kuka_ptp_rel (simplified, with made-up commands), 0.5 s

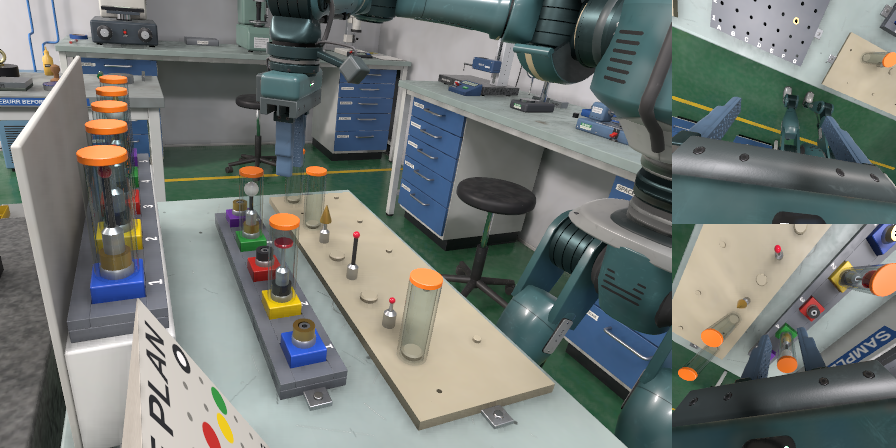R joints 96 45 -97 87 -86 87 86, 519 -250 1014, 0 0 -100, 70 72 0, 36. L joints -26 130 41 116 126 -82 47, 370 250 1159, 0 0 -100, 0 -100 0, 110. Torso joints 440. Base. Camera 794 304 1213, -49 -76 -42, -86 51 8

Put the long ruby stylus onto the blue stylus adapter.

R: PTP_REL {A1 -2.67, A2 -1.43, A3 -1.12, A4 9.48, A5 -2.65, A6 -3.36, A7 -44.34}
L: PTP_REL {A1 0.07, A2 0.02, A3 0.04, A4 -0.07, A5 0.09, A6 -0.11, A7 -0.03}
